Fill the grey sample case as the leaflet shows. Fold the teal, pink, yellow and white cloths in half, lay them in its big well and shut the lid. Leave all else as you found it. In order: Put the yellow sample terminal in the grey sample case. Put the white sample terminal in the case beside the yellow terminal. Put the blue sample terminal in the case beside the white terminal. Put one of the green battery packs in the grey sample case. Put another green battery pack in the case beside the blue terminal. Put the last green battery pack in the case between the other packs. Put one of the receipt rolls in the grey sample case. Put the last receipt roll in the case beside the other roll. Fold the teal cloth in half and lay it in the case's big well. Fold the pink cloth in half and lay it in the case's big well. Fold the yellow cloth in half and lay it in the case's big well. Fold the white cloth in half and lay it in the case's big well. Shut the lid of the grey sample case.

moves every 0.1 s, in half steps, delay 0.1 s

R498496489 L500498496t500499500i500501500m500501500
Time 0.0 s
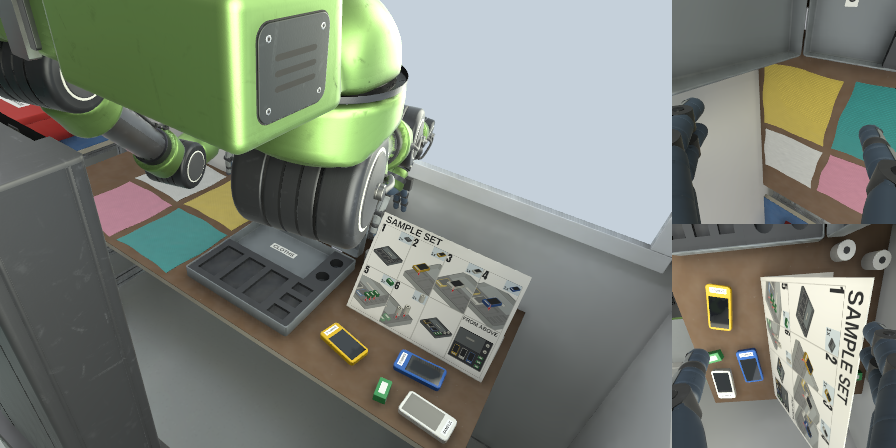C536 R547664489500600500556500583126t500425646i512574647m488574647e528578427 L443664561511588547447545428126t500575645i512426647m488426647e423621465

R505506492503500498500 L506504487502500499500
R516522495509500495500t500501500i500499500m500499500e502540485 L517514474503502498500
R531544498518500491500t500503501i500498501m500498501e502592464 L534530452505504497500t500497501i500502501m500502501
R547562493527502486500t500506503i500495502m500495502e498638438 L549542431506506494500t500499500i500501500m500501500
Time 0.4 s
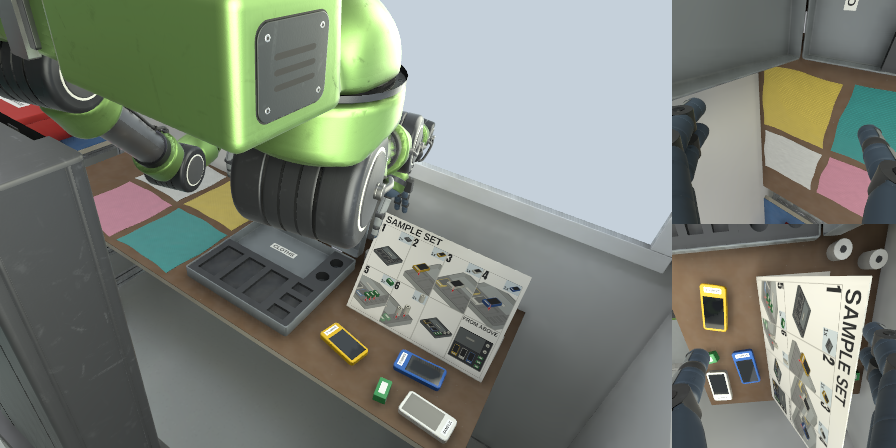C536 R549667490502600503556497583126t500426646i512573647m488573647e528580426 L445666558512587547447546429126t500574646i512427647m488427647e423623463

R554570477532502483500t500501500i500499500m500499500 L558548414508506493500t500498501i500502501m500502501
R554562462537502480500t500505501i500496501m500496501 L560546403506506491500t500495502i500504501m500504501
R552546447539502479500t500498499i500502499m500502499 L559544397506506491500t500498500i500501500m500501500
R546532430538502477500t500506501i500495501m500495501 L556540396506506491500t500494501i500505501m500505501
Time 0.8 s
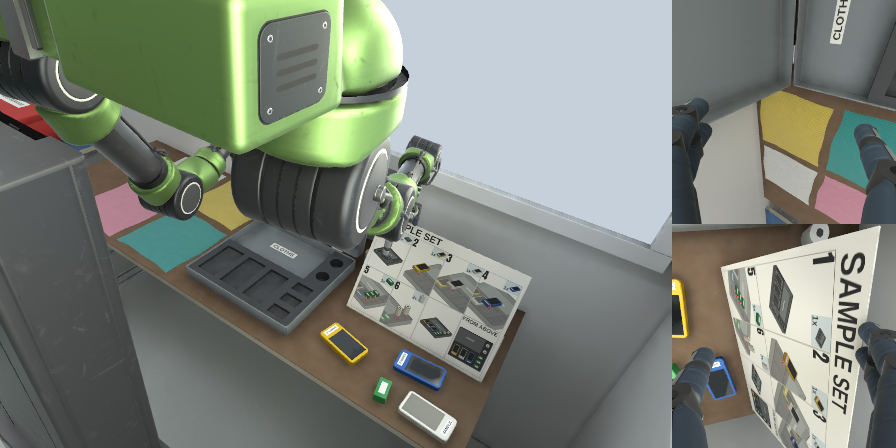C536 R558678487511597521555476580123t500431647i512570648m488571647e527607412 L455674544518585550447551433123t500570647i512430648m488430648e423632450

R541522412533502478500t500512503i500490503m500489503 L556536396505506490500t500502499i500499499m500499499
R535508399530502477500t500518504i500485504m500484504 L556532396504506491500t500495501i500505501m500505501
R527498390526504477500t500515502i500488502m500488502 L557530393503506489500t500501499i500500499m500500499
R521492384523504479500t500491496i500506497m500505497 L557528393501506490500t500497500i500502500m500502500
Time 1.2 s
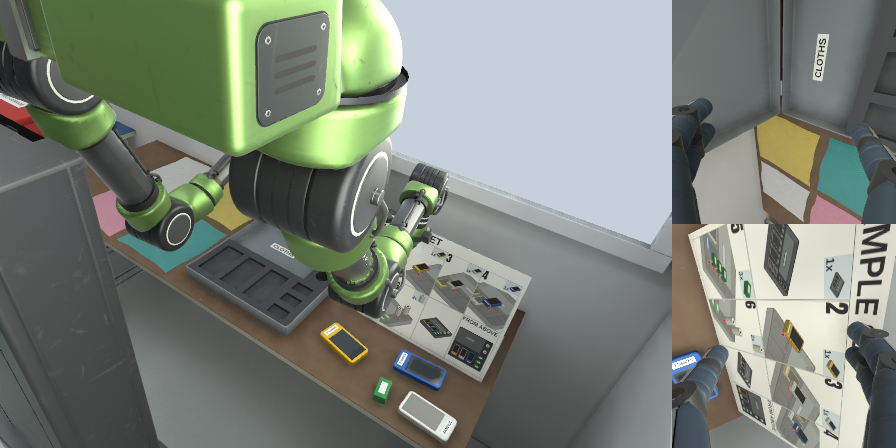C536 R565682472524589539551454572099t500444650i512560651m488560650e521629390 L465680527524582552447556436117t500567647i512433648m488433648e421639435

R517492385517504482500t500489496i500509497m500508497 L557526393499508491500t500492501i500506501m500506501
R514496384511504484500t500497499i500503499m500502499 L558526395498508492500t500499500i500501500m500501500
R512510388504504488500t500496498i500504498m500503498 L562526397495508491500t500496501i500504501m500504501
R513522390498504492500t500501500i500499500m500499500 L565528402493506492500t500503499i500498499m500498499
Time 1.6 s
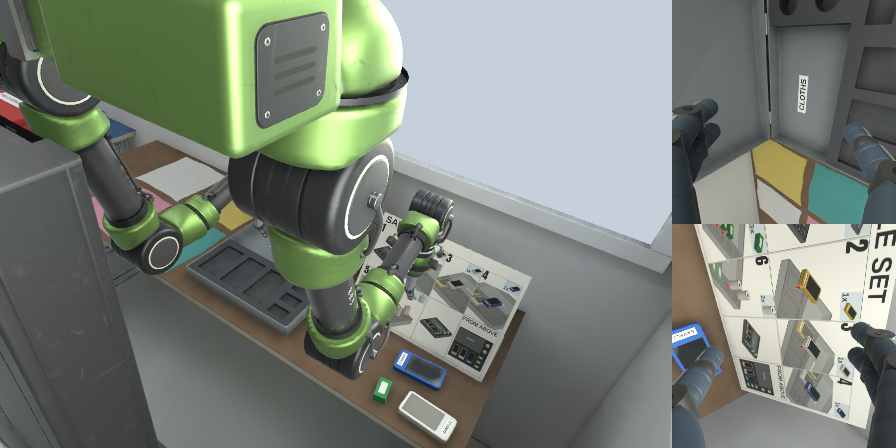C536 R568681452534581547548442566108t500438648i512564649m488563648e513641368 L475685508530581551448558438110t500563647i512436648m488436648e418643423

R513534394494504494500t500495499i500504499m500503499 L566528404491506494500t500497500i500502500m500502500
R514540396491504496500t500502500i500499500m500498500 L565528402490506495500t500502499i500498499m500498499
R511544395489504497500t500498499i500499499m500500499 L563528399490506495500t500495500i500504500m500504500
R510544393487504498500t500501500i500499500m500499500 L561526396490506495500t500501499i500499499m500499499
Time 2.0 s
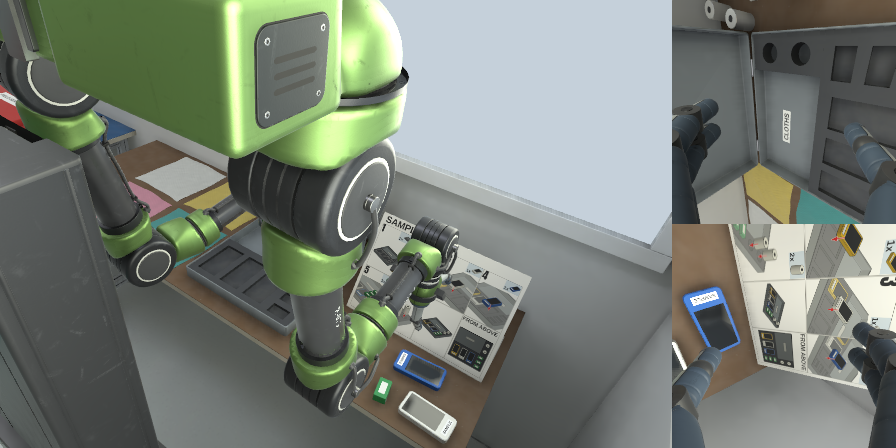C536 R571687434537582544547443567111t500436647i512565648m488563647e507645355 L487690492534582546448557437110t500563647i512436648m488436648e417645416

R505542392488502500500t500507501i500495501m500495501 L555524394491506496500t500495501i500504501m500504501
R503540393488502500500t500500499i500501500m500499500 L550522390489506497500t500501499i500499499m500499499
R500538392487502501500t500503500i500498500m500497500 L546522390487506498500t500497500i500503500m500503500
R499536393487502501500t500497499i500500499m500501499 L542520388487506498500t500502499i500499499m500499499
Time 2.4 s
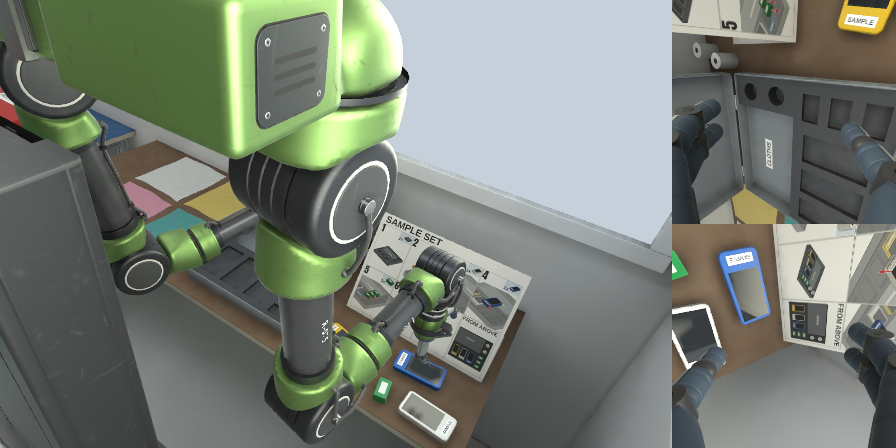C536 R572694415538585538548447570106t500439647i512563648m488561648e501646346 L497694473537584540447555435105t500560647i512439648m488439648e416645412

R495534391488504503500t500501500i500501500m500500499 L539520387488506500500t500497500i500503500m500503500
R492532390488504503500t500505500i500498500m500497500 L533520384488506500500t500501500i500499500m500499500
R489530390489502504500t500499500i500501500m500501500 L527520383488506500500t500497500i500503500m500503500
R485528390489502504500t500502500i500497500m500497500 L522518382487506501500t500502499i500499499m500499499
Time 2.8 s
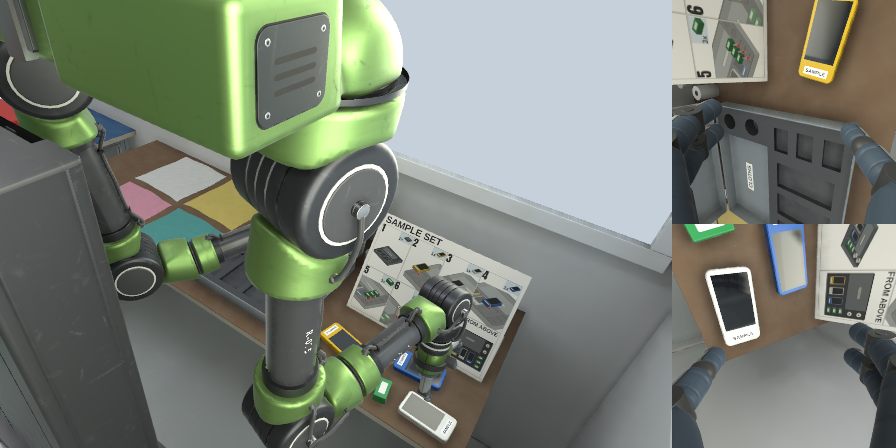C536 R572700396537588531550453573103t500441646i512562648m488559647e493646339 L504698453538586534445550434103t500559647i512440647m488440647e415646408

R483526391487502506500t500498499i500499499m500501500 L519516381488506503500t500500499i500501500m500501500
R479524391487502506500t500501500i500501500m500499500 L514516380487506506500t500502499
R476522391488502507500t500505500i500498500m500496500 L506516379487504506500
R474522392489502509500t500501500i500501500m500499500 L502516380488504507500
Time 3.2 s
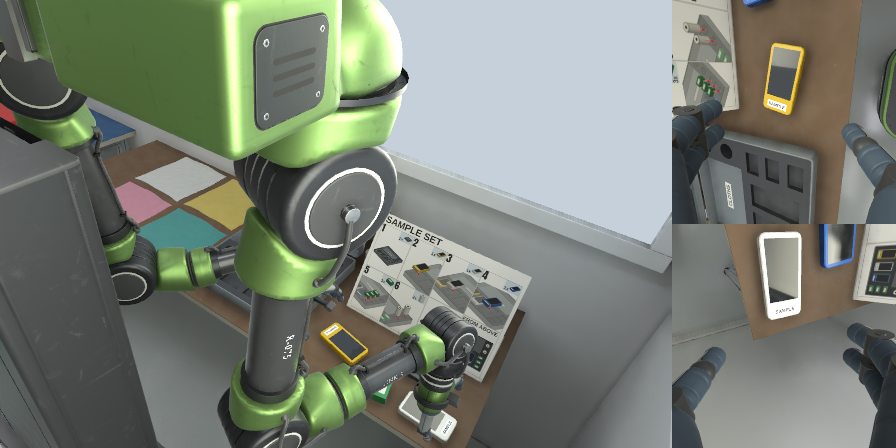C536 R569705377534591525552460576103t500440646i512562647m488559647e485645335 L507701432537589526441544432103t500560646i512441647m488441647e414646406

R472518391489502509500t500503500i500497500m500498500 L495514379488506507500t500497500i500501500m500501500
R470516392490502511500t500499500i500502500m500501500 L490514380489506509500t500493501i500504500m500504500
R467514391490502511500t500503500i500499500m500498500 L483514379489506509500t500498501i500501500m500501500
R464512391489502513500t500498499i500502499m500501499 L479512380490506511500t500502500
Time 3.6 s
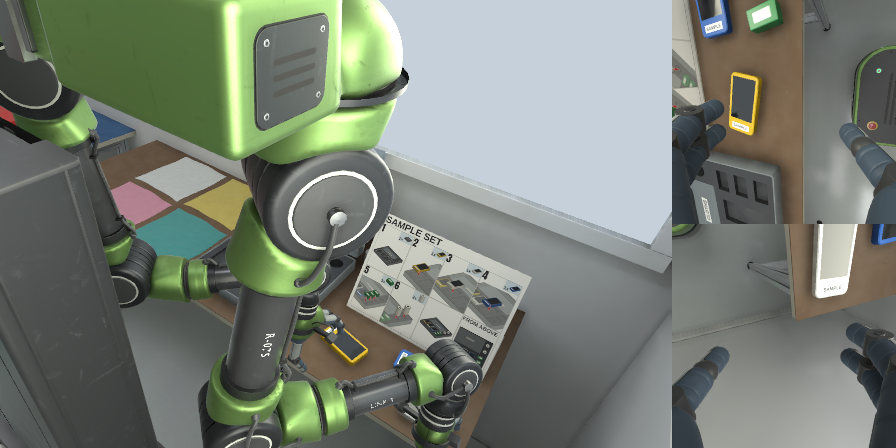C536 R565708359528594519555468577099t500443646i512561648m488557647e477644335 L507704411533592520438537431097t500556646i512443647m488443647e413646404

R466510397491502512500i500498499 L474512387490506511500
R469506406494504513500i500498499 L472510400492506510500t500502499
R474504422495502510500m500501500 L475508419494504509500t500498500i500501500m500501500
R481500441495502508500i500499500 L477504439495502508500t500494500i500504500m500504500
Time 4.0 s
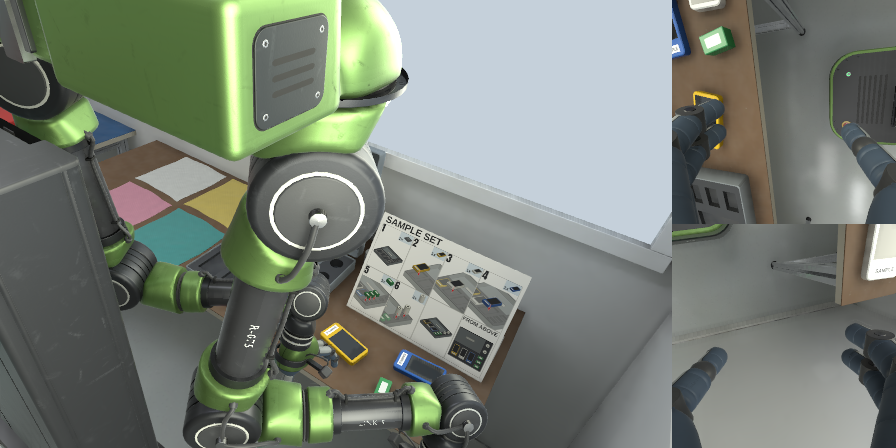C536 R559710341521597515558475577100t500441645i512559647m488558646e472643339 L503706392528595515433530432100t500559646i512442647m488442647e413646403

R488500461496502505500 L485502460497502507500t500501500i500500499m500500499
Lt500502500
L496500493
Li500499500m500499500
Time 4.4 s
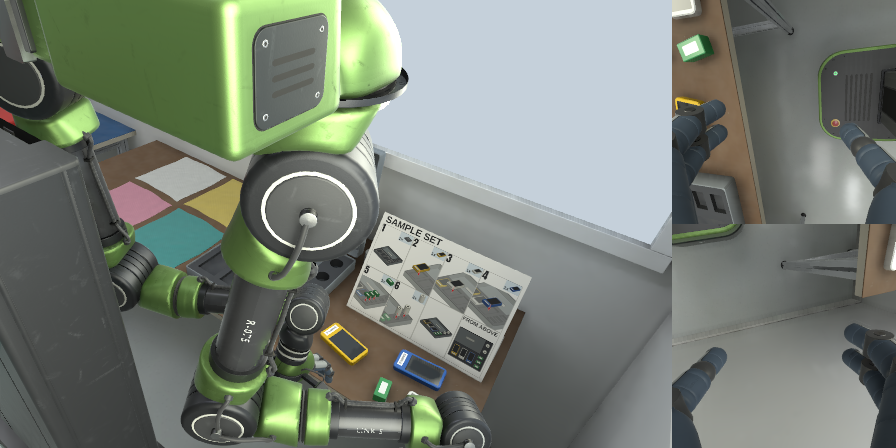C536 R557711334518597514559478577100t500441645i512558647m488558646e471643342 L500707386524596513432527432099t500558646i512443646m488443646e413646402

hold
hold
R497498499
hold
R495496499 L497498499
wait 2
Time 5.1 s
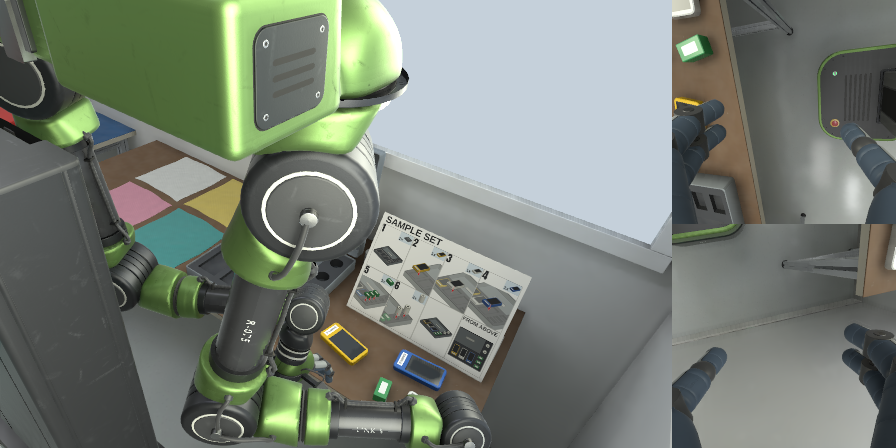C536 R557710334518597513560478577100t500441645i512558647m488558646e471643342 L500707386524596513432526432100t500559646i512442646m488442646e413646402

hold
B501500500
B507501500
B517503500
B528506500
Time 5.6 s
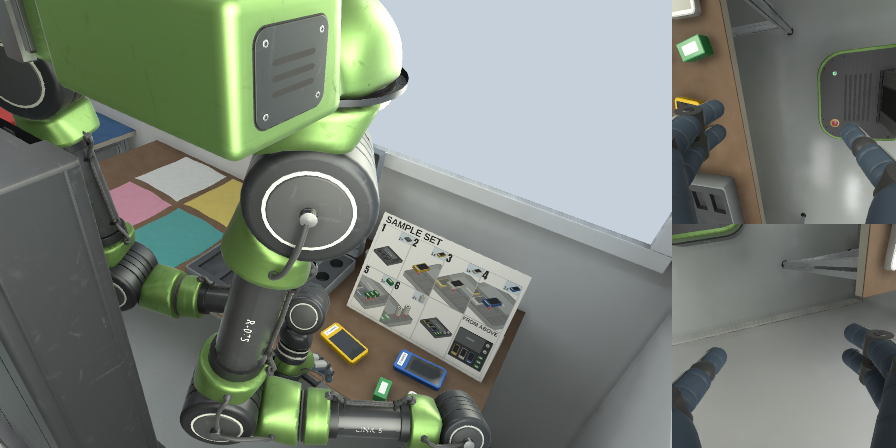C536 R557710335518597514560478577100t500441645i512558647m488558646e472643343 L500707386525596513432527432100t500559646i512442646m488442646e413646403

B538508500
B547510500
R502500508 B554511500
B558512500
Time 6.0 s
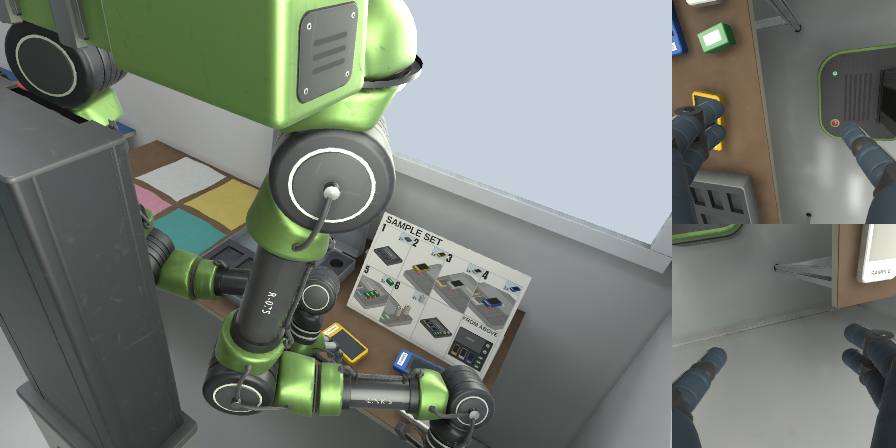C536 R563710349518597514560478577100t500441645i512558647m488558646e477643357 L506707400525596513432527432100t500559646i512442646m488442646e419646417

B559512500
B558511500
B555511500
B550510500
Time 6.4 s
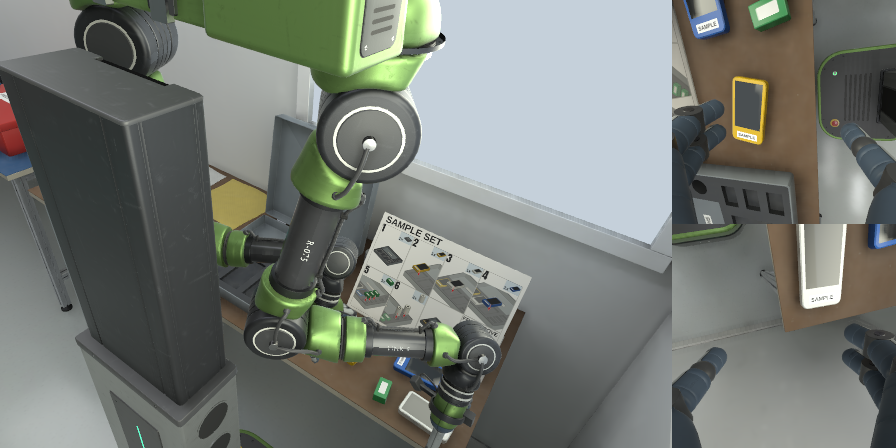C536 R573710373518597513560478577100t500441645i512558647m488558646e487643381 L516707425524596513432526432100t500559646i512442646m488442646e429646441

B543509500
B533506500
B522504500
B511502500
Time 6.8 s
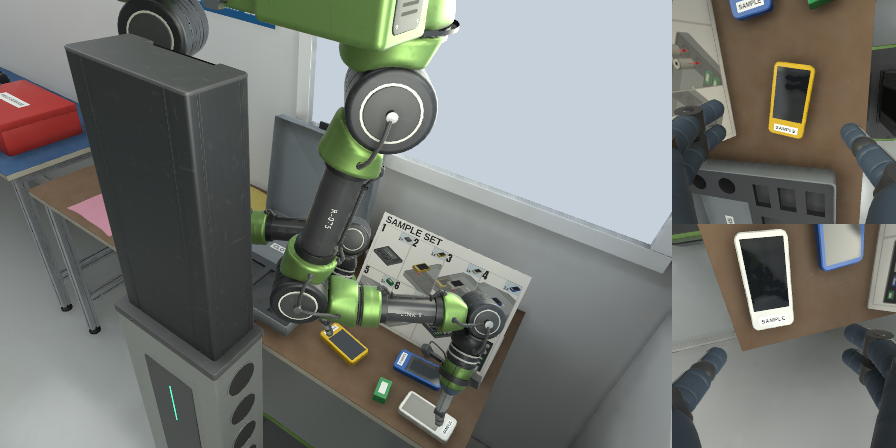C536 R580710391518597513560479577100t500441645i512558647m488558646e494643399 L524707443524596512431526432100t500559646i512442646m488442646e436646458

hold
hold
hold
hold
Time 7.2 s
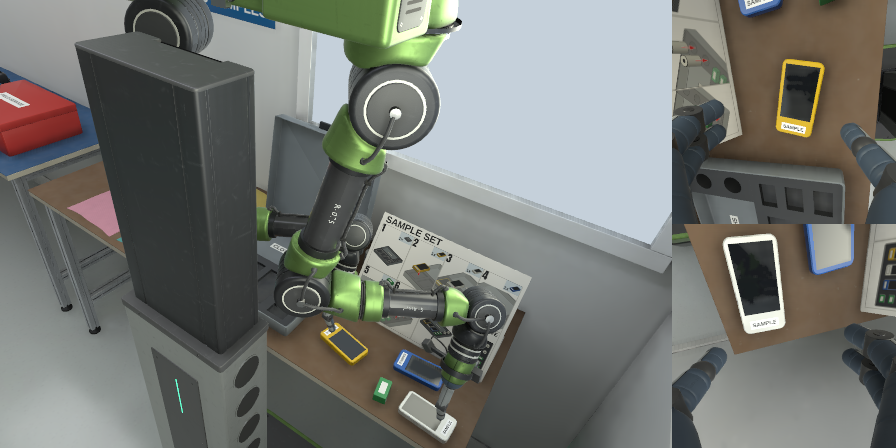C536 R581710393518597513560478577100t500441645i512558647m488558646e495643401 L524707444525596513432527432100t500559646i512442646m488442646e437646461

hold
hold
L498500501
hold
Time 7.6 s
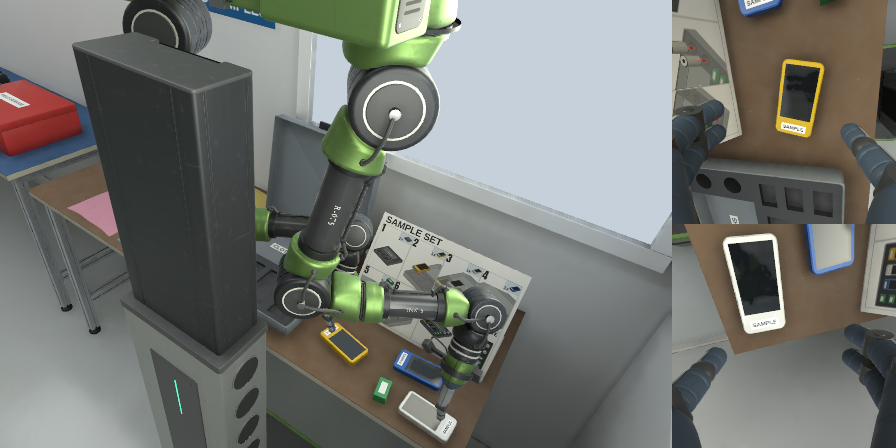C536 R581710393518597513560478577100t500441645i512558647m488558646e496643401 L524707445524596513431526432100t500559646i512442646m488442646e437646461

hold
L498506501499500503500
L500516504497500507500i500501500m500501500
L502532508493500511500t500497500i500504500m500504500
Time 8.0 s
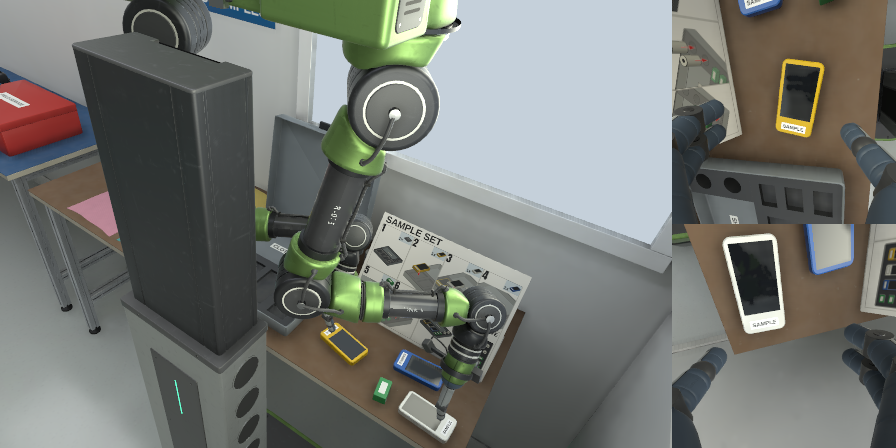C536 R581710393518597513560478577100t500441645i512558647m488558646e496643401 L524707445524596513431526432100t500559646i512442646m488442646e437646461

L501542509492502514500i500503500m500503500
L499550510491502517500t500497500i500503500m500503500
L501552509491502517500t500492501i500507501m500507501
L500554507491500520500t500499500i500502500m500502500
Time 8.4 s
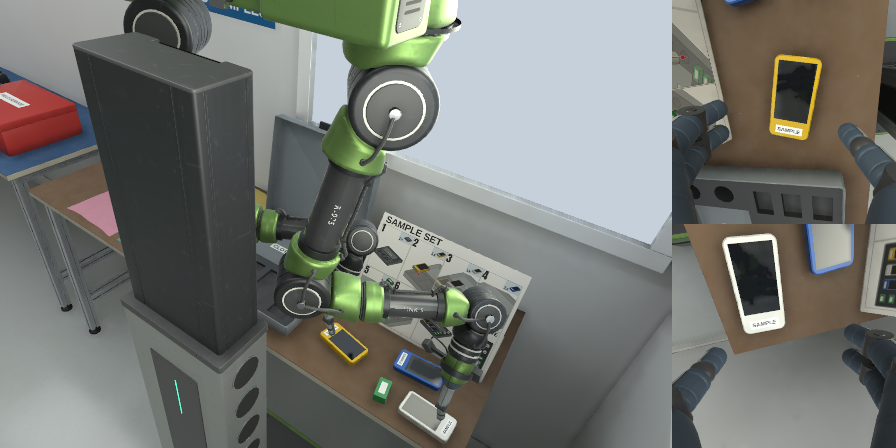C536 R581710393518597513560478577100t500441645i512558647m488558646e496643401 L525714446517598508429518432094t500556646i512445646m488445646e442645461

L501554506490500518500t500496500i500504500m500504500
L500554504490502518500t500501499i500499500m500499500
L500556504491502517500t500501500i500500499m500500499
L498556501t500500499i500499500m500499500
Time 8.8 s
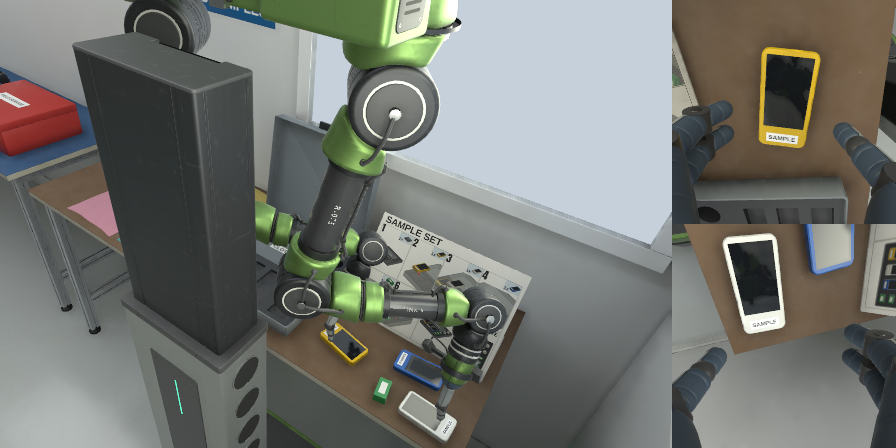C536 R581710393518597513560478577100t500441645i512558647m488558646e496643401 L525723447505600503428506431086t500552646i512449647m488449647e451644461

L498556501i500501500m500501500
L497554499t500495500i500503500m500503500
L497548499500500500500t500499500i500502500m500502500
L497538499
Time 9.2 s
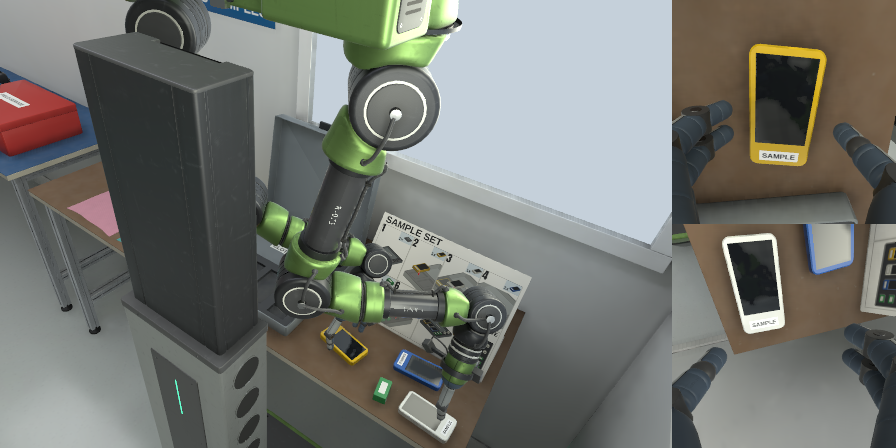C536 R581710393518597513560478577100t500441645i512558647m488558646e496643401 L525733447500600500427500432085t500551645i512449646m488449646e459642461

L497528499
L498516501
hold
hold
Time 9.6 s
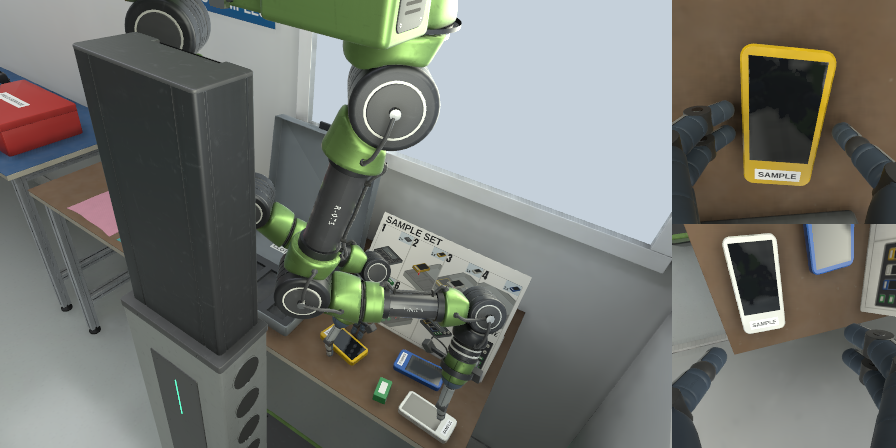C536 R581710393518597513560478577100t500441645i512558647m488558646e496643401 L525739447500600500427500432084t500551645i512450646m488450646e463640461

hold
Lt500495500i500505500m500505500
Lt500487500i500512500m500512500
Li500512500m500512500
Lt500488500i500512500m500512500
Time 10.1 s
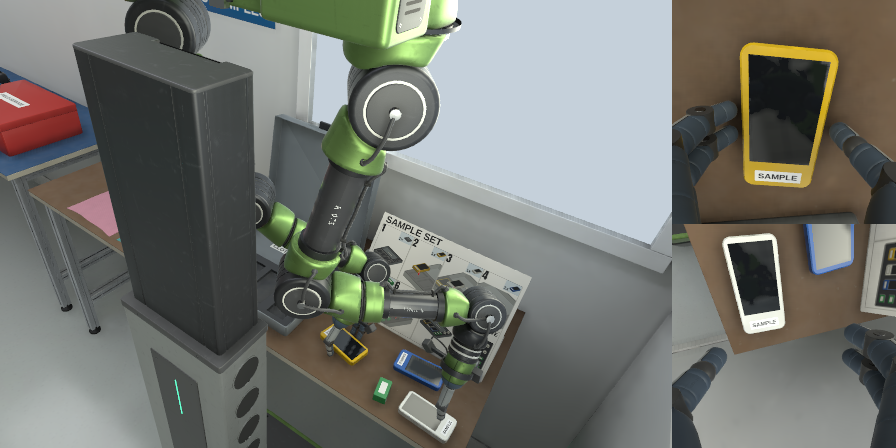C536 R581710393518597513560478577100t500441645i512558647m488558646e496643401 L525739447500600500427500432074t500546645i512455646m488455646e463640461

Lt500496500i500504500m500504500
Lt500487498i500510499m500510499
Lt500478495i500517497m500516497
Lt500476494i500518497m500518497
Lt500475494i500521496m500521496
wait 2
L497478499500496500500
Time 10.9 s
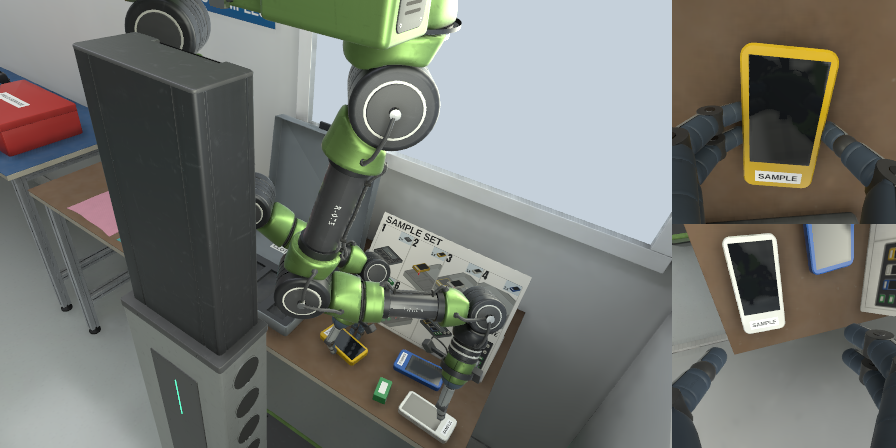C536 R581710393518597513560478577100t500441645i512558647m488558646e496643401 L525739447500600500427500432060t500538645i512461646m488461646e463640461

L497458499498492501500
L494442501498486501500
L491440505500480500500
L483446510500472500500
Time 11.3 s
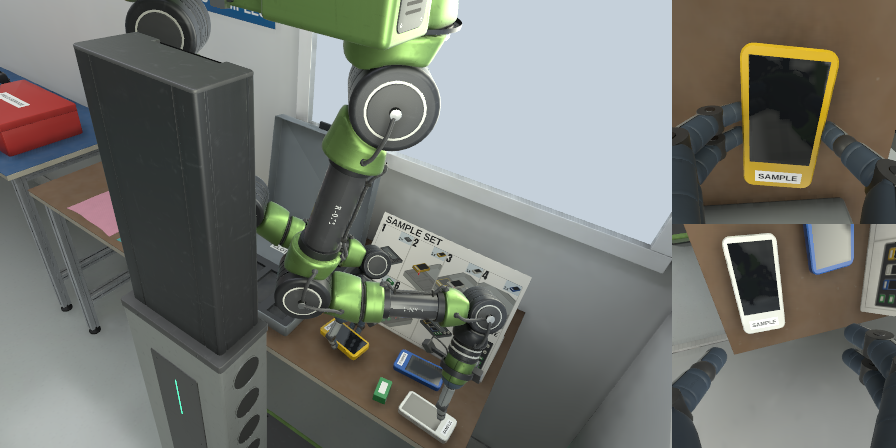C536 R581710393518597513560478577100t500441645i512558647m488558646e496643401 L525733447500600500431500428060t500538645i512461646m488461646e459642462

L476454514500468500500
L470464520500464500500
L465472523500464500500
L460478527500464500500
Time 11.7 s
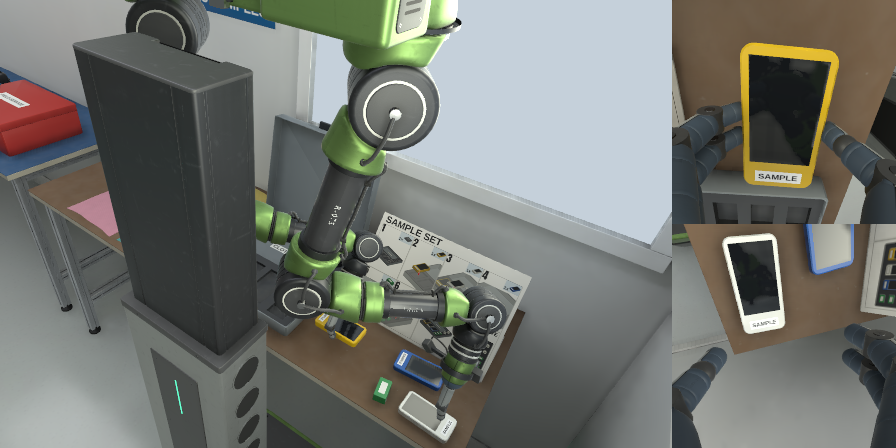C536 R581710393518597513560478577100t500441645i512558647m488558646e496643401 L521725450500600500446500416060t500538645i512461646m488461646e449644463

L458482530500464500500
L456486531500464500500
L454488532500464500500
L451490534500464500500
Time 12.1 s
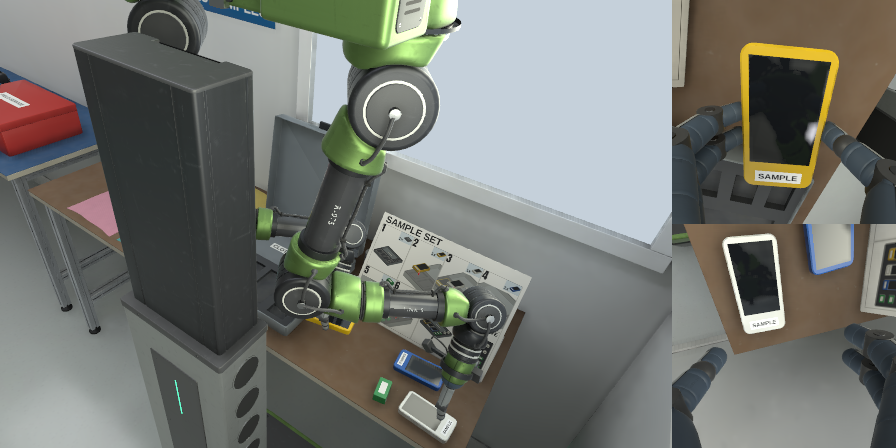C536 R581710393518597513560478577100t500441645i512558647m488558646e496643401 L514722456500600500465499406060t500538645i512461646m488461646e438646463

L449492535500464500500
L446494538500464500500
L442494540502462499500
L439494542502462499500
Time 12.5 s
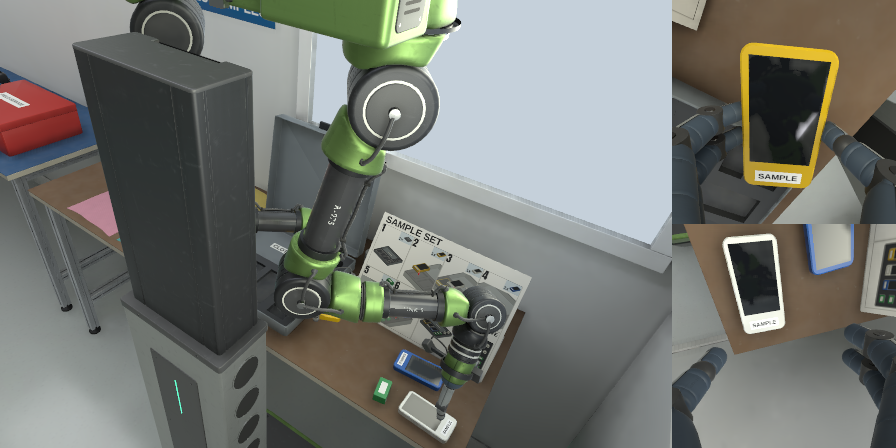C536 R581710393518597513560478577100t500441645i512558647m488558646e496643401 L505721462500600499487499401060t500538645i512461646m488461646e427646462

L435494544502464499500
L432494546500464500500
L430494547501464502500
L428496548501464502500
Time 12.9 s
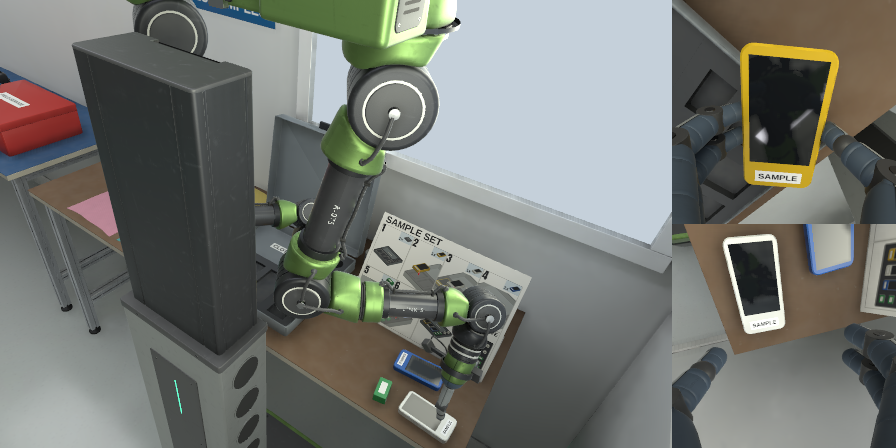C536 R581710393518597513560478577100t500441645i512558647m488558646e496643401 L494720470501600499509499400060t500538645i512461646m488461646e416645457

L430496550503464501500
L428498551502464499500
L428498551502464499500
L426498552501464502500
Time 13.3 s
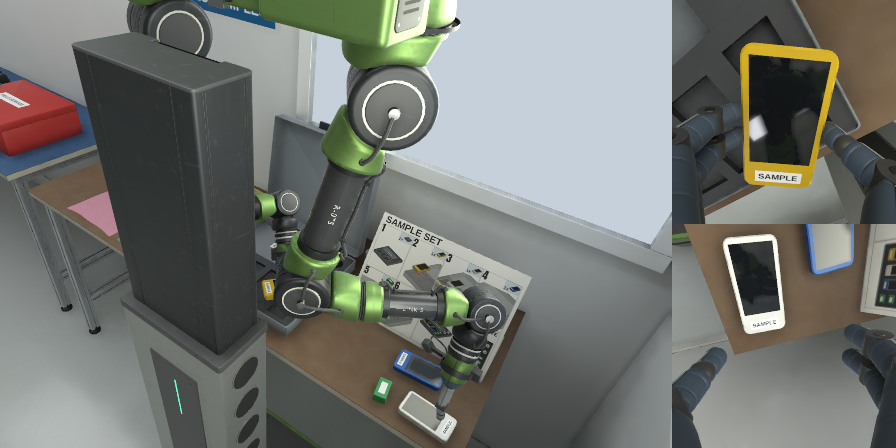C536 R581710393518597513560478577100t500441645i512558647m488558646e496643401 L482720479501600499531499405060t500538645i512461646m488461646e409643448

L426498552501464502500
L425498554501466502500
L424498555501466502500
L420500558501468502500
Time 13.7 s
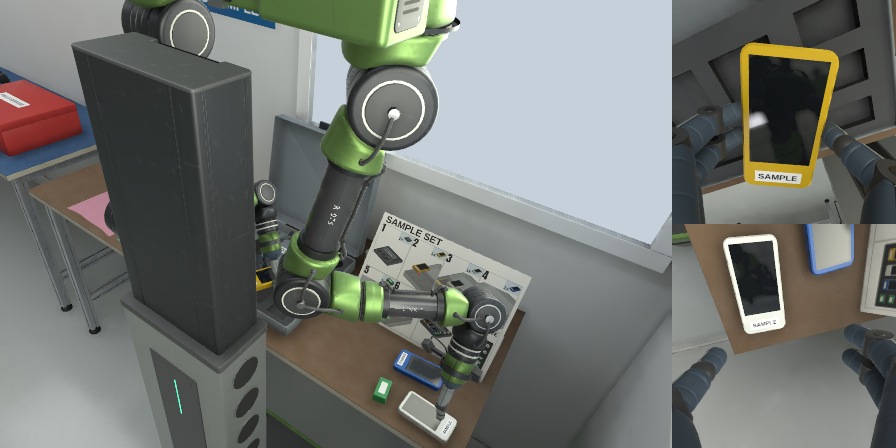C536 R581710393518597513560478577100t500441645i512558647m488558646e496643401 L469719488501600499550499413060t500538645i512461646m488461646e410641438

L418502561501470502500
L415502565501472502500
L414502566501472502500
L414504566501472502500
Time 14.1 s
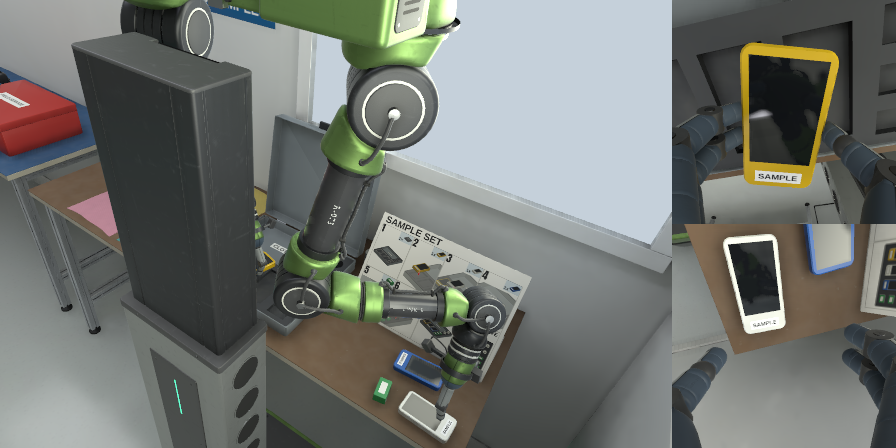C536 R581710393518597513560478577100t500441645i512558647m488558646e496643401 L455720499501600499565499424060t500538645i512461646m488461646e420641432

L413506564501472502500
L416508562501472502500
L420510558501474502500
L431514549502478503500
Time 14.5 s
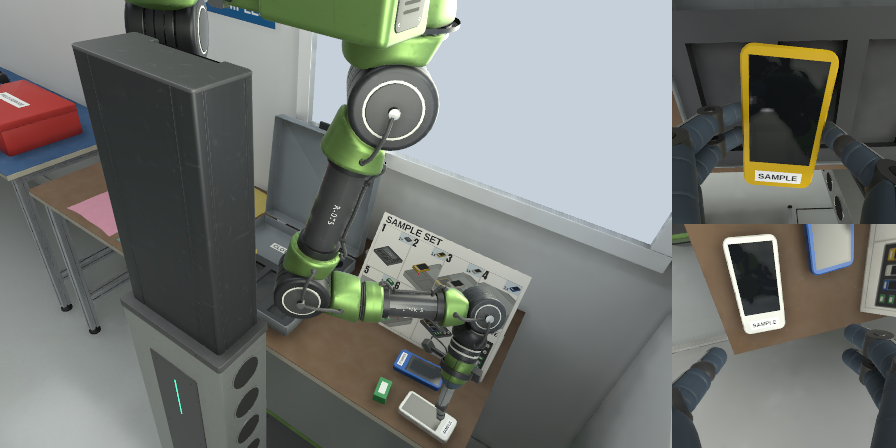C536 R581710393518597513560478577100t500441645i512558647m488558646e496643401 L441721509501600500577499436060t500538645i512461646m488461646e430643437

L444518539501484502500
L460526527
L474528518
L486520508
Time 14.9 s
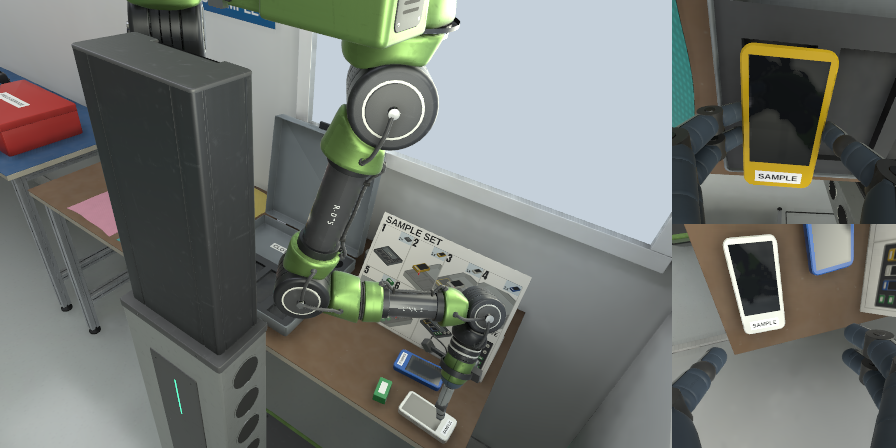C536 R581710393518597513560478577100t500441645i512558647m488558646e496643401 L432725516501600500583499444060t500538645i512461646m488461646e433645444

hold
hold
hold
L500504500499500503500
L503510501500500504500
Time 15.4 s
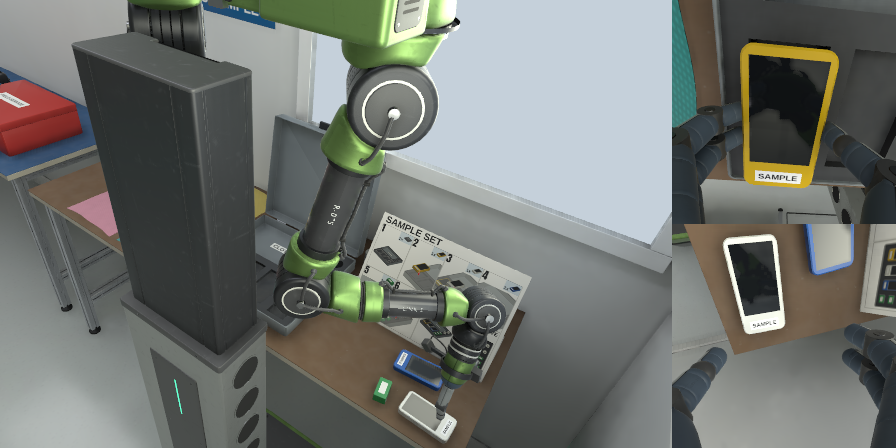C536 R581710393518597513560478577100t500441645i512558647m488558646e496643401 L430727517501600500583499444060t500538645i512461646m488461646e433645446

L501516502
L501518502
L500516500
L500514500
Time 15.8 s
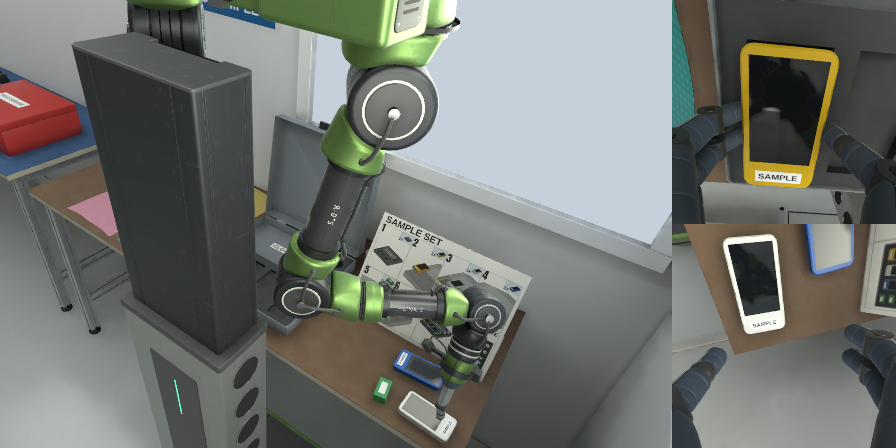C536 R581710393518597513560478577100t500441645i512558647m488558646e496643401 L431729517499600500583501444060t500538645i512461646m488461646e432645447

hold
hold
hold
L501502497
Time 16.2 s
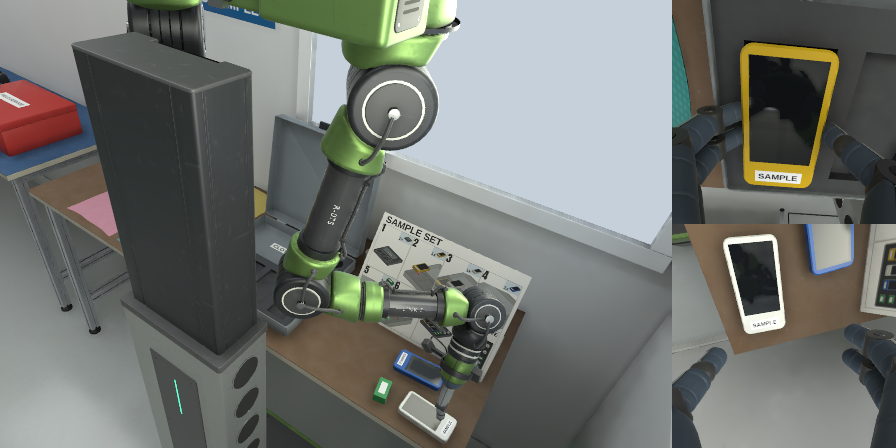C536 R581710393518597513560478577100t500441645i512558647m488558646e496643401 L431731517499600500583501444060t500538645i512461646m488461646e432645448

L501504497t500482497i500516498m500516498
Lt500494500i500506500m500506500
Lt500501500i500499500m500499500
Lt500502500i500498500m500498500
Lt500503500i500497500m500497500
Lt500504500i500496500m500496500
Lt500504500i500496500m500496500
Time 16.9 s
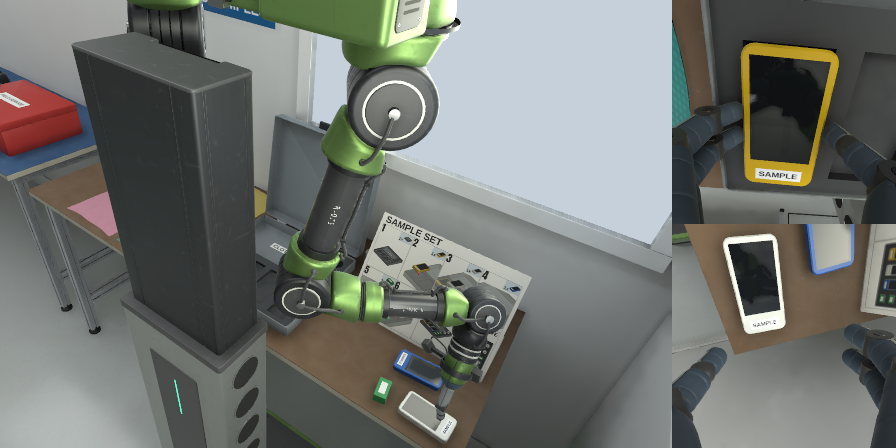C536 R581710393518597513560478577100t500441645i512558647m488558646e496643401 L431731517499600500583501444065t500540645i512459646m488459646e432645447

Lt500504500i500496500m500496500
Li500496500m500496500
Lt500503500i500496500
Lt500503500m500497500
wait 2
R495506503498500501500i500499500m500499500 L497484499504500502500
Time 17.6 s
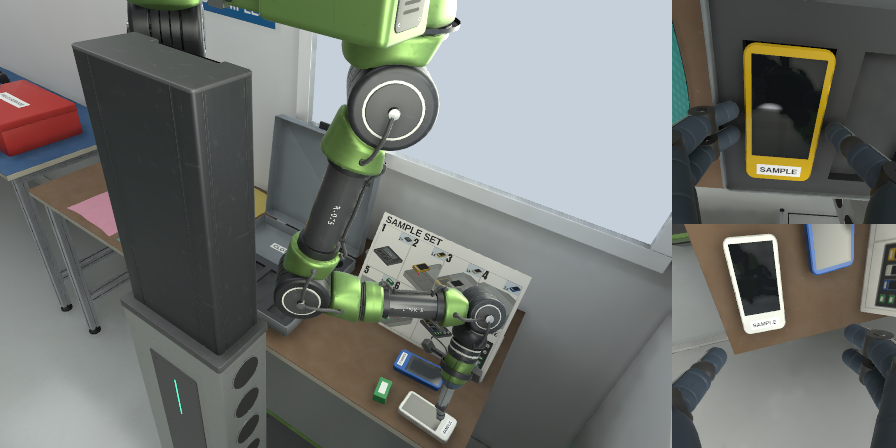C536 R581710393518597513560478577100t500441645i512558647m488558646e496643401 L431731517499600500583501444073t500544645i512454646m488454646e432645447

R491512505498500504500t500502500 L495466499509502504500t500501501i500499501m500499501
R484522508495500508500t500501500i500498500m500498500 L490446503516508507500i500502500m500502500
R480528510494498509500t500501500i500499500 L483438506521512511500t500498501i500504500m500504500
R478534511493498511500t500505501i500496501m500496501 L471440513524516513500t500495500i500503500m500503500
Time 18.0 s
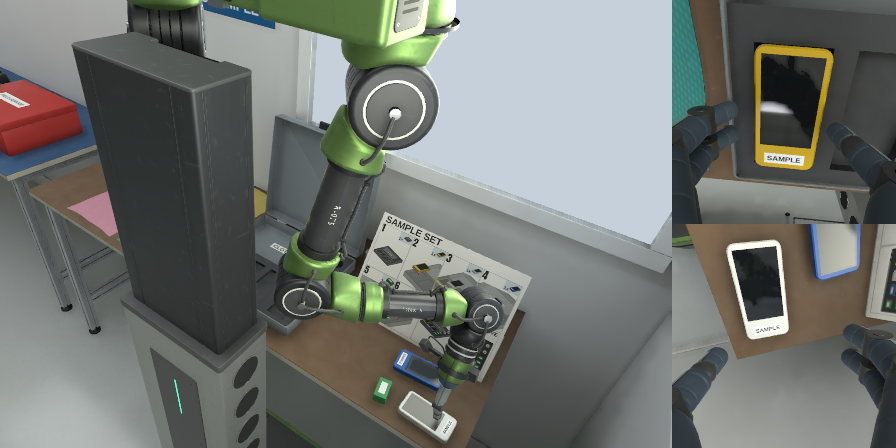C536 R579713394516598511560481578098t500442645i512557647m488557646e496643400 L430725517496600506581507442075t500546645i512454647m488454647e433644444

R478536511493498511500t500503500i500497500m500497500 L459450518525516515500t500497500i500503500m500503500
R480536510493500511500t500504500i500497500m500497500 L446460523525518518500t500497500i500503500m500503500
R482536509492500510500t500501500 L439464527525518518500t500494500i500506500m500506500
R486538508490500511500i500499500 L434464530523518519500t500498500i500501500m500501500
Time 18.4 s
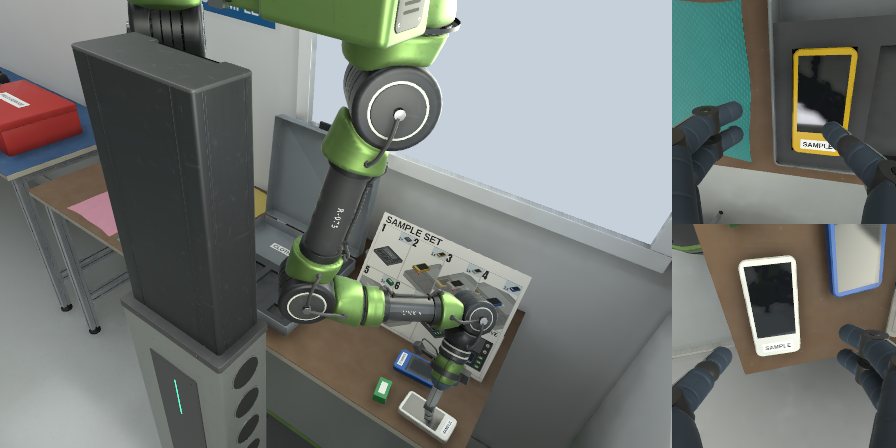C536 R576719396509599507560489579091t500446645i512554647m488553647e497643399 L422716521489597522574523436067t500542645i512458646m488458647e435643438

R488538507491498512500t500501500i500501500 L434464530520518518500t500501500i500501500m500501500
R491538505493498511500t500504500i500497500m500497500 L434464533518518517500
R495538503495500510500t500501500i500498500m500498500 L433462536516518518500t500501500i500501500m500501500
R498540501495500508500t500503500i500497500m500497500 L429462538513518518500
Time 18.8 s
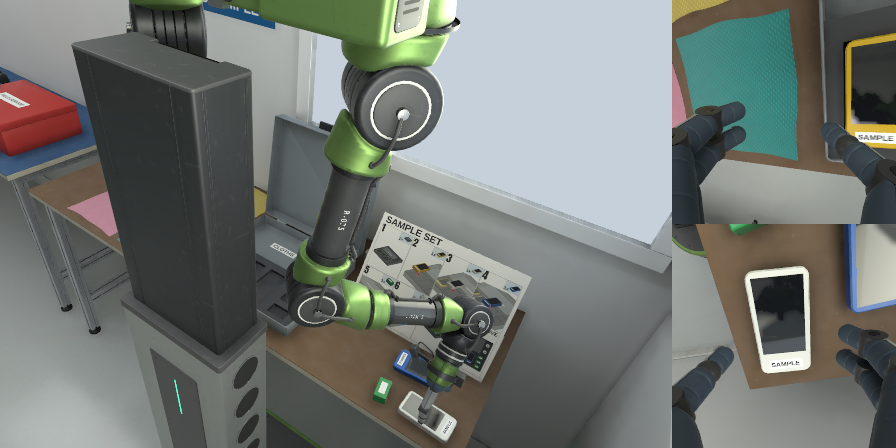C536 R574726397503600502560497580087t500448646i512553647m488552646e501644397 L411710527483592535563538432064t500541646i512460646m488460647e437643438

R498540501t500501500i500500499m500499500 L426462540513518518500
R500540500t500499500i500499500 L423462542513516518500t500496500i500503500m500503500
R497540499t500499500i500499500 L423464542513516518500t500499500i500501500m500501500
R497538499 L424466541510516517500t500496500i500503500m500503500
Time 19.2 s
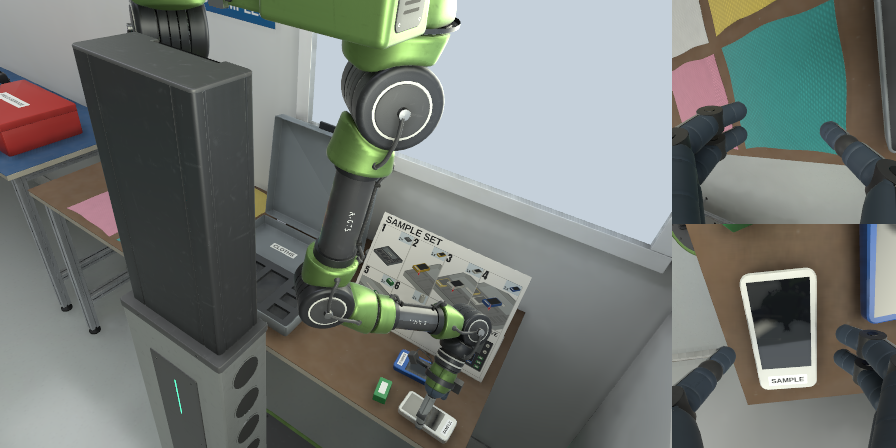C536 R573733397500600500560500580086t500449646i512551646m488551646e505645398 L398703534478587545551549430061t500539646i512461647m488461647e438644443

R499534498 L431470537509514515500t500501500i500501500m500501500
R500526500 L443476530508512514500t500501500
R499518498 L460482522506508510500m500499500
R499510498 L477490512
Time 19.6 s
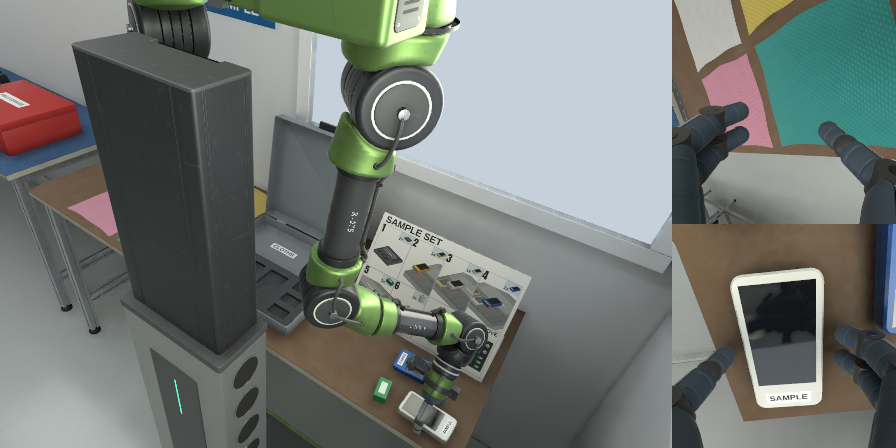C536 R573738398500600500560500580086t500448646i512551647m488551646e507645398 L387698541475582551541557429060t500539646i512462647m488462647e436645450

L489494504
L496498500
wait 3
R500500500
Rt500505500i500495500m500495500
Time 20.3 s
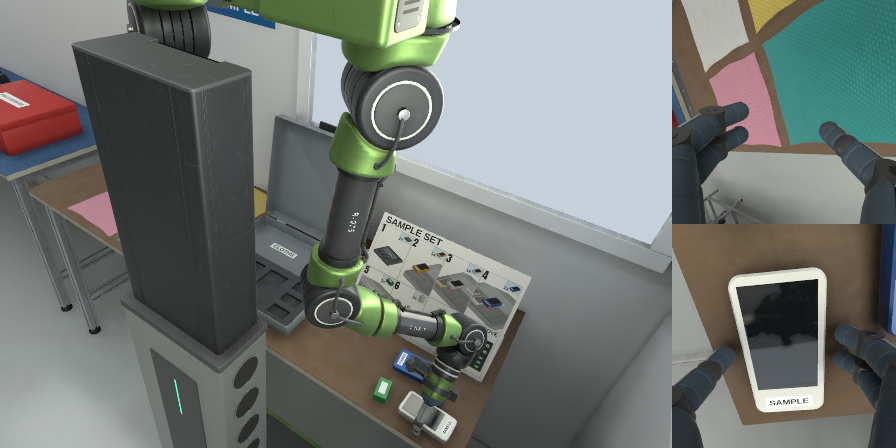C536 R573739397500600500560500580086t500448646i512551647m488551646e508645398 L385698542474581552539558429061t500539646i512462647m488462647e436646451

hold
R499498498t500508500i500491500m500491500
Rt500512500i500488500m500488500
Rt500512500i500488500m500488500
